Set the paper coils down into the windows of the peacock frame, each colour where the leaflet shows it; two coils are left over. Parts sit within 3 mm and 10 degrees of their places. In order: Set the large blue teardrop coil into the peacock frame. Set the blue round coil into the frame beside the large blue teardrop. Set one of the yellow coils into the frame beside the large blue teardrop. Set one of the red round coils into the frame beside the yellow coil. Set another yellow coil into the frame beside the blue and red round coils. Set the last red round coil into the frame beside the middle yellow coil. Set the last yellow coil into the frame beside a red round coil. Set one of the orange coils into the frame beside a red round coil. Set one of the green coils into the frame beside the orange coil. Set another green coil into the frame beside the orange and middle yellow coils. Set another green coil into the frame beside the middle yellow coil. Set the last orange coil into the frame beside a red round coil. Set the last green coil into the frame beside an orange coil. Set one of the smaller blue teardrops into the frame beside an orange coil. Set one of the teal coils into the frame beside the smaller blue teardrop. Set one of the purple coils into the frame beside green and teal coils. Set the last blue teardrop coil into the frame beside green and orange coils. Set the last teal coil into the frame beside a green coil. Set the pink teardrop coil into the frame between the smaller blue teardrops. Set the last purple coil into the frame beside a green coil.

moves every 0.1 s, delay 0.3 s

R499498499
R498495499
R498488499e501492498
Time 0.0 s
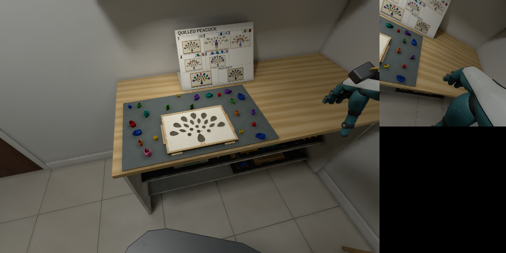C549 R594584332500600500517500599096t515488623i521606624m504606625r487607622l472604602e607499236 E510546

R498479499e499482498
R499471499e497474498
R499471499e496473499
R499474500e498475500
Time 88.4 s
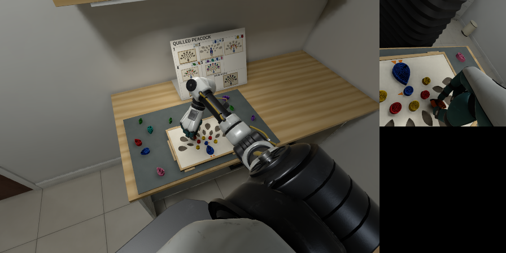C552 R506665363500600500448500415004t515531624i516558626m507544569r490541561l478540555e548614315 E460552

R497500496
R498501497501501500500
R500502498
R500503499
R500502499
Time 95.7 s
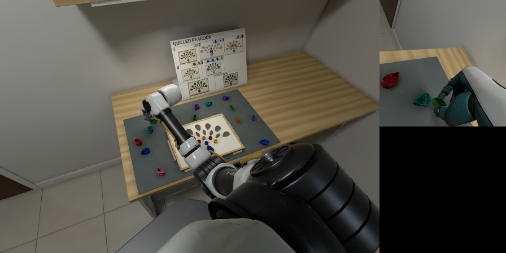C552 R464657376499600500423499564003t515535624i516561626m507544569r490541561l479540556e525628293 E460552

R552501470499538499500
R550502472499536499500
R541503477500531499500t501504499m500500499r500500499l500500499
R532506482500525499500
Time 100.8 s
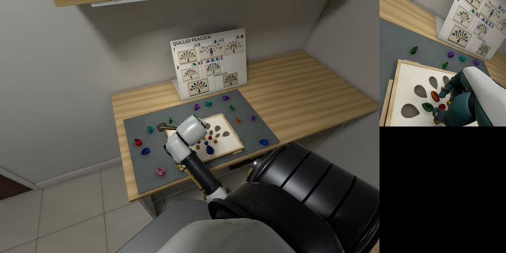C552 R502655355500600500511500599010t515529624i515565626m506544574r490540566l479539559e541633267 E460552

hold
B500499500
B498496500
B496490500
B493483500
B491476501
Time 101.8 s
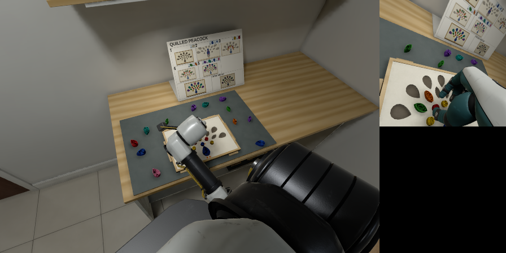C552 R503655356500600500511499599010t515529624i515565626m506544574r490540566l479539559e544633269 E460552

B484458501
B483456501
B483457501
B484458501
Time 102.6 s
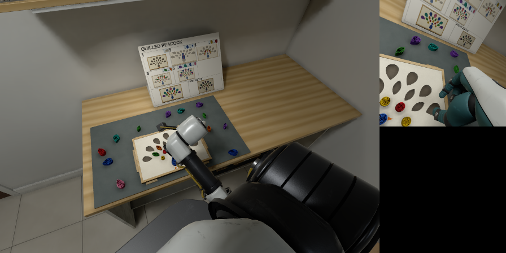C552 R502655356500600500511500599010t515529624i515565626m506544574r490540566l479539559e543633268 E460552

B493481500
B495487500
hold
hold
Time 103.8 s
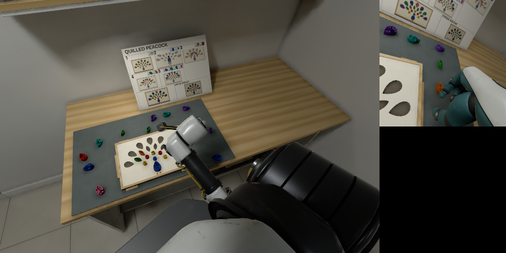C552 R502655356500600500511500599010t515529624i515565626m506544574r490540566l479539559e541633268 E460552

R481501503500490500500
R465503507500481500500t500498500
R451504509500473500500
R438503511500466500500
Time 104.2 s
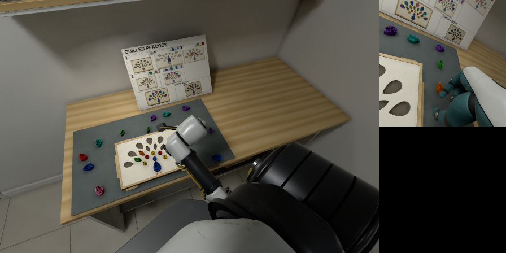C552 R501655356500600500508500600011t515528624i515566626m506544575r490540566l479539559e539633268 E460552

R432502512500462500500
R428499513500460500500
R429497513500460501500
R429496513500460501500
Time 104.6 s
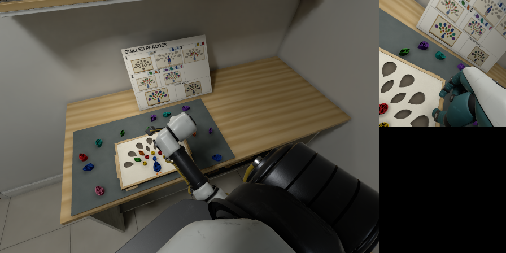C552 R481657360501600500470500596013t515527624i515567626m506544575r490540566l479539559e525633273 E460552

R430497513500461501500
R431499513500461501500
R433501512500462501500
R444506510501469501500
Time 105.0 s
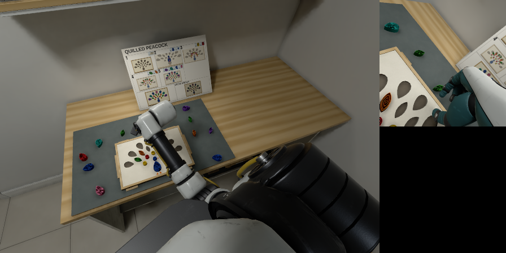C552 R454657365501600500426501567013t515527624i515567626m506544575r490540566l479539559e509627286 E460552

R454511507501475501500
R471516504500483501500
R482515502500489501500
R493511500
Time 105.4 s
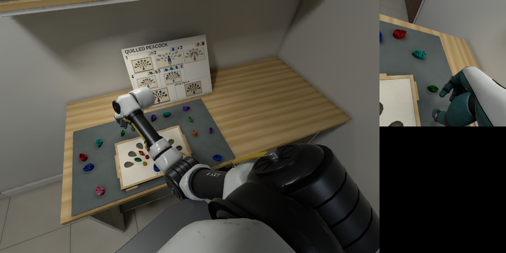C552 R430659370501600500403501526013t515527624i515567626m506544575r490540566l479539559e494615300 E460552

hold
hold
R500498499500500500500
hold
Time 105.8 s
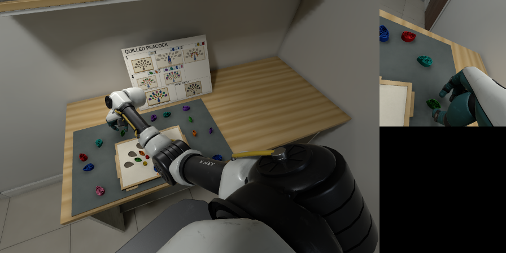C552 R423665371500600500401500513013t515527624i515567626m506544575r490540566l479539559e491611304 E460552

hold
R500499498
R500500498
R500505497
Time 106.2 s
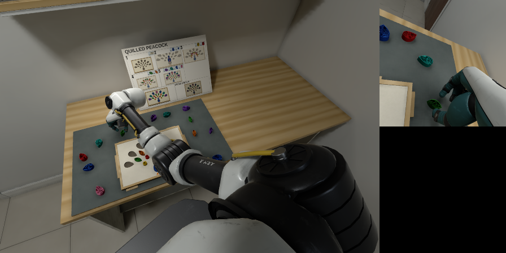C552 R423665371500600500401500513013t515527624i515567626m506544575r490540566l479539559e491611305 E460552

R500508498
R500508498
R500504499
hold
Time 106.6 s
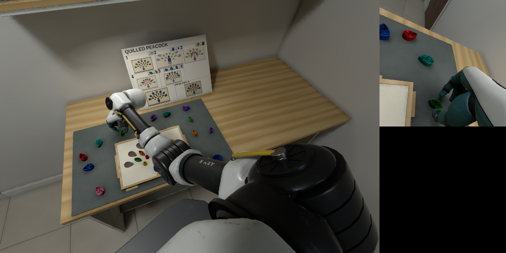C552 R423667370500600500401500513013t515527624i515567626m506544575r490540566l479539559e491611305 E460552

R500499499
hold
hold
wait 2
R501498498
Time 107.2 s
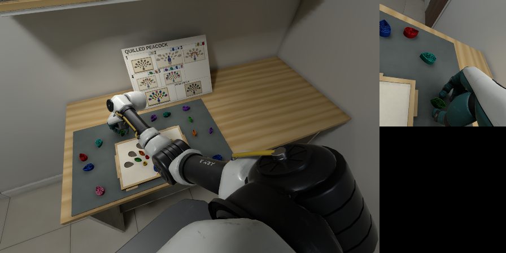C552 R423669370500600500401500513013t515527624i515567626m506544575r490540566l479539559e491611305 E460552

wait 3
Rt500506500i500494500
hold
Ri500494500
Rt500505500i501494500
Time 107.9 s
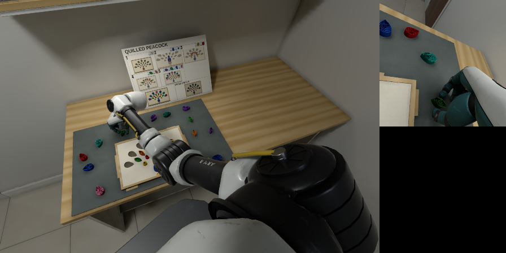C552 R423669370500600500401500513012t515528625i515566626m506544575r490540566l479539559e491611304 E460552

Rt500505500i501494500
Rt500502499i500497499
R500497499t500504498i500495498m500500497r500500498l500500499
R500490499r500500497l501500498
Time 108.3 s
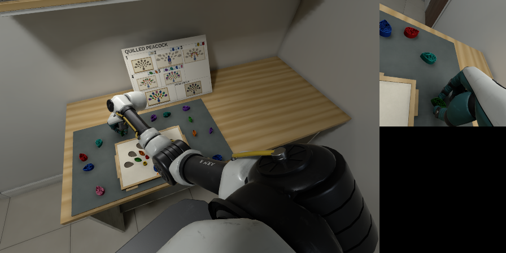C552 R423668370500600500401500513004t515533625i516560626m506544575r490540566l479539559e491611305 E460552

R501482498t501508498i501493498m500500497l501500497
R507477494500496500500t501507499m500500497r500500497
R515478488500490500500
R529484480500482500500m500500497r500501498l500501499
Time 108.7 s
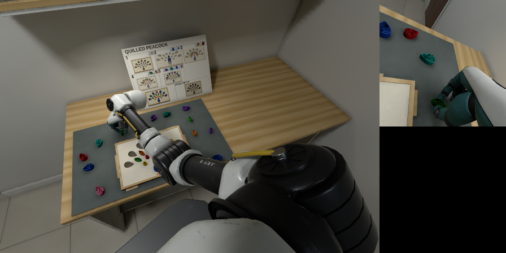C552 R423665370500600500401500513004t515533624i516559626m506544572r490540563l479539557e491611304 E460552

R542490472500475500500
R552495466500469500500
R555497465499466500500
R549499468499469499500
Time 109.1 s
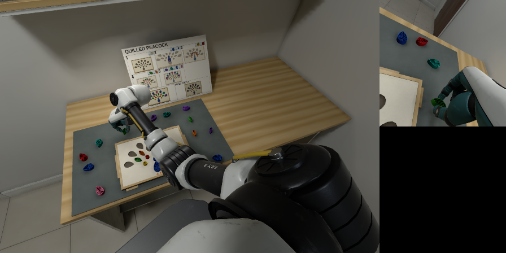C552 R434659364500600501400500492003t515533625i516559626m506544569r490541561l479540556e499617302 E460552

R539500474499476499500
R526505481499484499500
R516511488499489500500
R508513494
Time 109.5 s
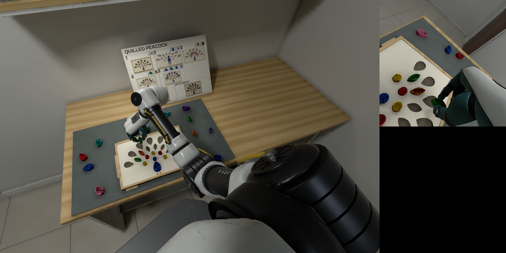C552 R452659352500600501411500454003t515533625i516559626m506544568r490541561l479540555e512623300 E460552

R503512498
hold
R500502498
hold
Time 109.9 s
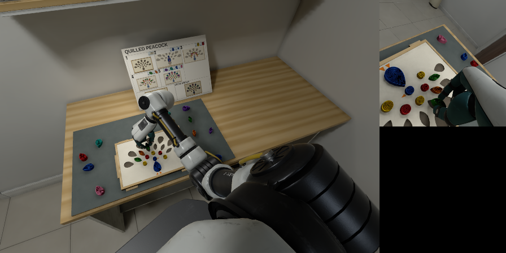C552 R456664349500600500416500445003t515533625i516559626m506544568r490541561l479540555e516625299 E460552

hold
R499499499500499499500
R497500499500498500500
R497501499500498500500
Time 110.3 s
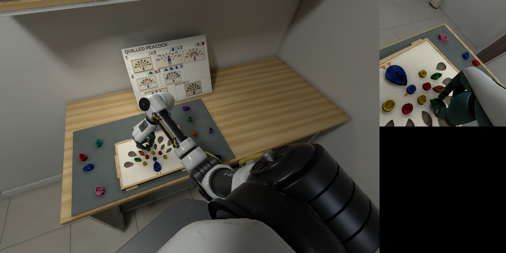C552 R456664349500600500416500445003t515533625i516559626m506544568r490541561l479540555e516625299 E460552

R499502498
R500502499
R500503499
R500502499
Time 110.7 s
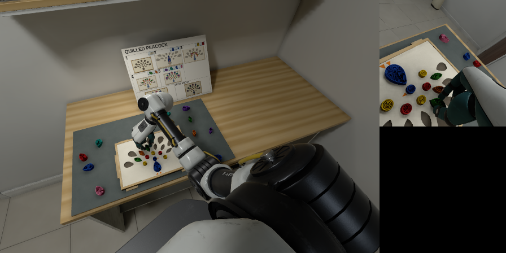C552 R456665349500600500417500443003t515533625i516559626m506544568r490541561l479540555e515624299 E460552

hold
hold
hold
Rt501505499i501495499
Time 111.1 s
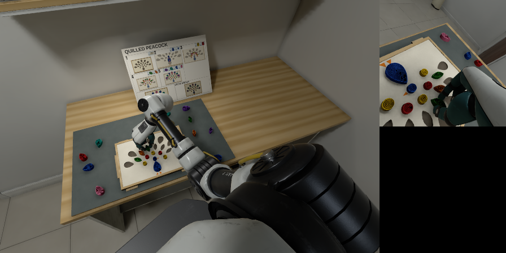C552 R456667349500600500417500444003t515533625i516559626m506544568r490541561l479540555e515624299 E460552

Rt500502500i500498500
Rt500499500i500501500
Rt500497500i500504500
Rt500495500i499506500
Rt500495499i499506499m500500502r500500502l500500502
Ri499506499r500499503
Rm500500502
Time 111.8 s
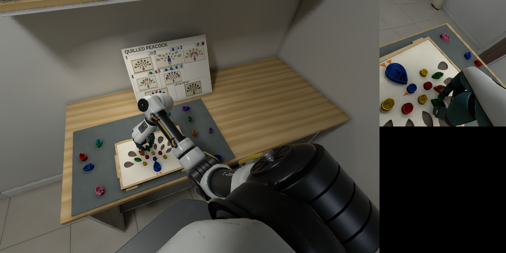C552 R456667349500600500417500444006t515531625i516560626m506544568r490541561l479540555e515624299 E460552

R499498499m500500502r500500502l500500502
R499492499t500502500i500500501m500499504r500500502l500499502
R500485500t500505499i500498500m500499501r499500500l500499500
R505481504m500500498r499500498l500500498
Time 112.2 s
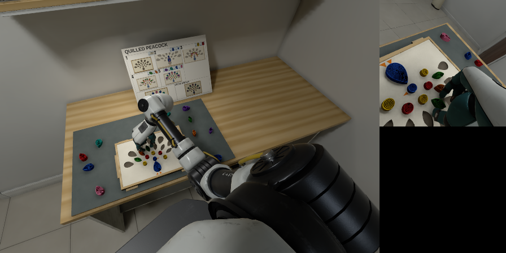C552 R456667349500600500417500444012t515528624i515565625m506544570r491540564l479540557e515624299 E460552

R513482510500502500500i500497499m500500497r500500497
R524486521500503500500t500497501i500502501m500500503r500500502l501500502
R535490531500504500500t500500501i500498500m500500502r500500502l501500502
R543493539500505500500t500501500m499500500r500501500l501500500
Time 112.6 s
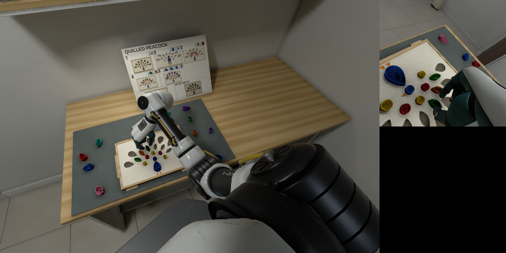C552 R457662350500600500417500444007t515532623i515564625m507544571r490540564l478539557e517624301 E460552

R547494542500506500500t500499500i500499500m500500501r500500501l500500501
R549495544500506500500m500500502
R550496545500506500500
R548497544501506500500i500501500
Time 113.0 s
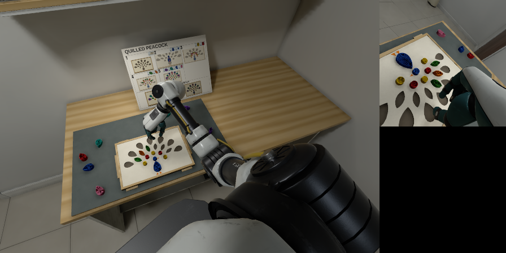C552 R471659363500600500414500449006t515532624i515563625m506543572r490541564l479539558e530619312 E460552

R545499541501505500500
R539503535501504500500
R532508527500504500500
R521513517
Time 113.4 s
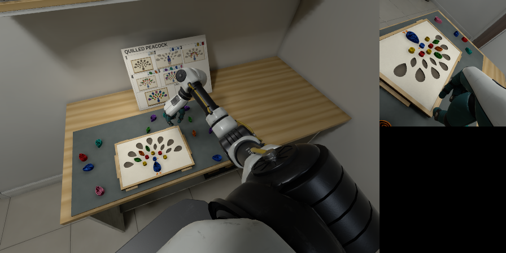C552 R490658381500600500410500456009t515529624i515564625m507543574r490540566l479539560e540609322 E460552

R512515510
R505510504
hold
hold
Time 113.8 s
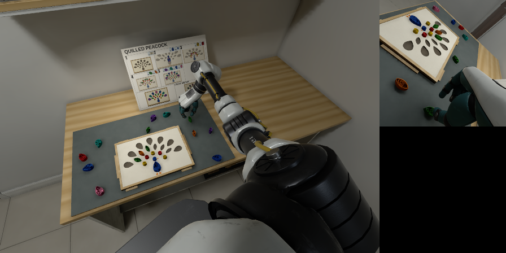C552 R501662391500600499408499460010t515529624i515564625m507543574r490540566l479539560e538604328 E460552

R500498498
hold
R500499498t500497500i499502500
R500499497500499500500
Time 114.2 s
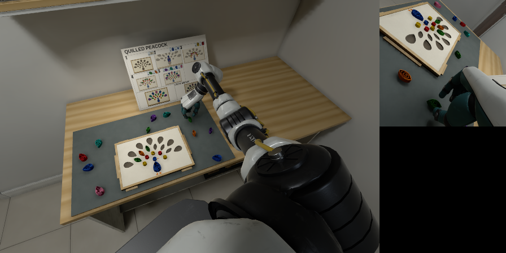C552 R502664392500600500408500460010t515529624i515564625m507543574r490540566l479539560e537603328 E460552

R500502497500498500500i500502500
R500506497
R500508498
R500506499
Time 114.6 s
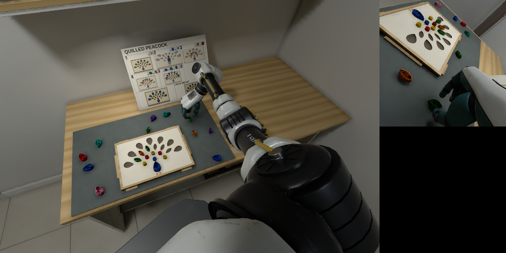C552 R502665392500600500409500459013t515527624i515566625m507543574r490540566l479539560e537603328 E460552

R500503499
hold
hold
hold
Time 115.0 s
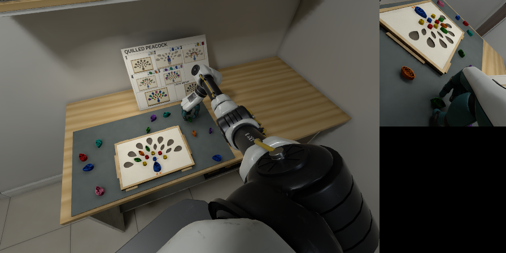C552 R502668392500600500409500458013t515527624i515567625m507543574r490540566l479539560e535602329 E460552

hold
Rt500504500i500496500
hold
Ri500496500
Rt500503500i500496500
Ri500496500
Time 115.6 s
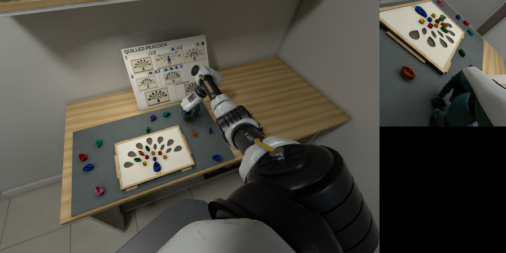C552 R502669392500600500409500458009t515529624i515564625m507543574r490540566l479539560e535602329 E460552

Rt500503500i500495500
Rt500503500i500495500
Rt501500500i500498499
R500496498t501503499i501496498m500500498r500500498l500500498
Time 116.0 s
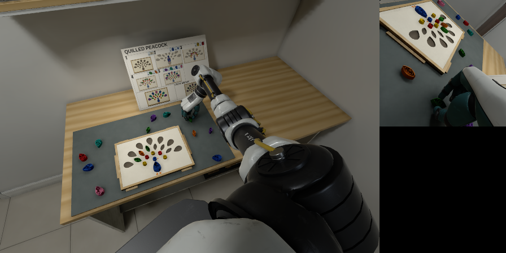C552 R502669392500600500409500458005t515532624i516560626m507543574r490540566l479539560e534602329 E460552

R500490498m500500497r500500497
R499482497t500506499i501496499m500500497l501500497
R494476492501501500500m500500497r500500497
R487476485501503500500m500500497r500501498l501501498
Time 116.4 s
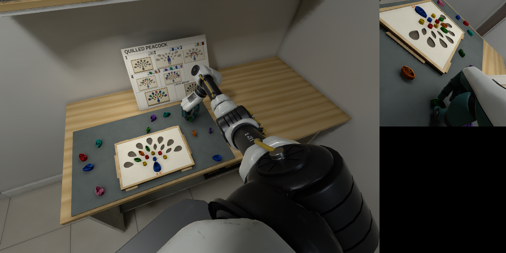C552 R502668392500600500409500458004t516532624i516558625m507544573r490540564l478539558e535603329 E460552

R475481472500506500500t500504499i500495499r500501498
R465488461499508500500
R455494452499509500500
R450495447500510500500
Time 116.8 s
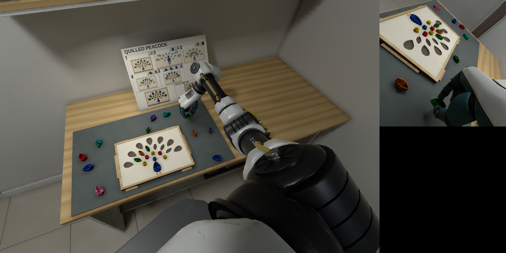C552 R497659387500600501408501462004t515533624i516559625m507544569r490541562l479540556e542608323 E460552

R449497447500511500500
R451498448500511501500
R458500457500509501500
R467502465500507500500
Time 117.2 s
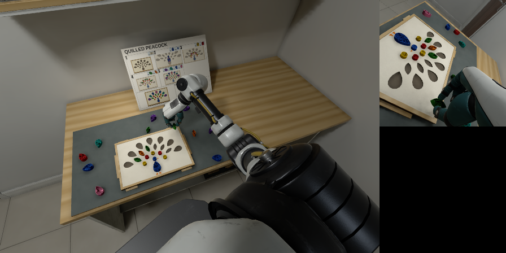C552 R479658367501600500403501475004t515532624i516558626m507544569r490541561l479540556e541620309 E460552

R478507477500504500500
R486512485500503500500
R494514493
R498513497
